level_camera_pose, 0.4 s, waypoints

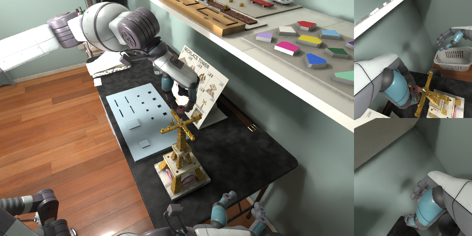R 165 544 234, 51 30 81, 85 0 -53, 45, tips 21 26 153, 30 91 154, 6 91 154. L 7 429 498, 3 100 -1, -96 3 30, 11, tips 22 -35 153, 24 -76 155, 9 -56 79. Base. Camera 1540, -1 70 72, 100 2 0
R541636309551530581585500447045t500500500i500500500m500500500 L502607374503600499404503530011t500500500i500500500m500500500 B500500500

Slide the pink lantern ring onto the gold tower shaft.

L502609371503600499405503530000t501493499i501507498m500501501
